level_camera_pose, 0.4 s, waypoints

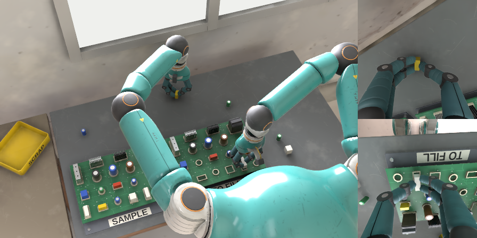R 213 1233 684, -5 100 -1, -95 -5 -32, 6, tips 0 -11 145, 12 12 146, -12 12 146. L 0 1262 980, 0 100 0, 98 0 -22, 5, tips 0 11 144, 12 -11 146, -12 -11 146. Base. Camera 1289, 0 83 56, 100 -1 0
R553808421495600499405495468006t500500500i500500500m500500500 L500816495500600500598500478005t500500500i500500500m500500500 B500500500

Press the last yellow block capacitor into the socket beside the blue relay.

R554811421491600501405492469000t500526485i500479489m500478489 L500816495500600500598500478000t500476487i500521489m500520490
